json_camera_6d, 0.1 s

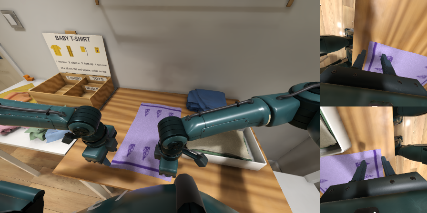R 31 209 431, 2 71 70, -18 69 -70, 44. L -185 184 458, 1 71 71, 17 -70 70, 44. Base. Head 10 42. Camera 1296, 0 -74 -67
{"right": {"position": [0.031, 0.209, 0.431], "rotation": [0.984, 0.115, -0.139, -0.180, 0.693, -0.698], "gripper": 0.044}, "left": {"position": [-0.185, 0.184, 0.458], "rotation": [-0.985, -0.114, 0.133, 0.175, -0.696, 0.696], "gripper": 0.044}, "base": [0.000, 0.000, 0.000], "head": [0.174, 0.732]}

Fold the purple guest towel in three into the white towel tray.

{"right": {"position": [0.035, 0.186, 0.439], "rotation": [0.983, 0.120, -0.136, -0.181, 0.679, -0.711], "gripper": 0.044}, "left": {"position": [-0.180, 0.161, 0.465], "rotation": [-0.985, -0.113, 0.134, 0.175, -0.684, 0.708], "gripper": 0.044}, "base": [0.000, 0.000, 0.000], "head": [0.174, 0.731]}
